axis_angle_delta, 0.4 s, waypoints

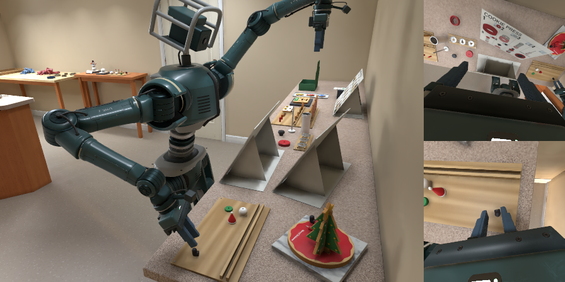R 272 -445 949, 47 16 -87, 32 -95 0, 28. L 490 260 1408, 0 0 -100, 0 -100 0, 110. Base. Camera 617 -1005 1522, -40 83 -39, 90 42 -4

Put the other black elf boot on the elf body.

right position: -0.1 -0.4 -4.4; gripper: 2.9
